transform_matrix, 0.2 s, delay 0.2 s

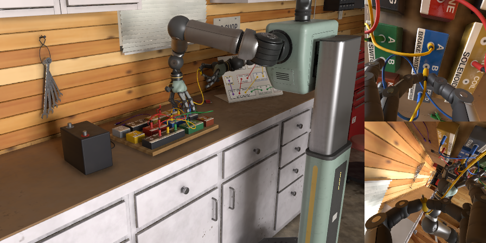R 631 -27 237, 33 93 -15, -83 21 -52, 6, tips 0 -14 129, 23 77 146, 0 9 130, -23 77 145. L 581 201 107, -5 0 -100, 99 13 -5, 5, tips 0 13 144, 23 -77 145, 0 -10 146, -23 -78 145. Base. Camera -673 1433 658, 67 -67 -33, -71 -70 -2
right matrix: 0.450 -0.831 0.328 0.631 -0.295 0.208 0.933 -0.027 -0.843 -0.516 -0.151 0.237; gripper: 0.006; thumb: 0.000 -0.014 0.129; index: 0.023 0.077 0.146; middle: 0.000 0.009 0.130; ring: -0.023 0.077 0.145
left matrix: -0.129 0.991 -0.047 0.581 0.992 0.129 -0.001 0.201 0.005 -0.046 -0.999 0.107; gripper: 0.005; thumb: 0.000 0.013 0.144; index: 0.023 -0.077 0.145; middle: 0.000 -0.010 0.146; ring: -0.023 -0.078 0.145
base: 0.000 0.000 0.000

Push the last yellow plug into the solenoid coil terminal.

right matrix: 0.449 -0.831 0.328 0.632 -0.295 0.208 0.933 -0.027 -0.843 -0.516 -0.152 0.237; gripper: 0.000; thumb: 0.000 -0.009 0.126; middle: 0.000 0.001 0.125
left matrix: -0.129 0.991 -0.045 0.581 0.992 0.129 0.000 0.201 0.006 -0.045 -0.999 0.096; gripper: 0.000; thumb: 0.000 -0.010 0.133; middle: 0.000 0.024 0.125; ring: -0.023 -0.078 0.146
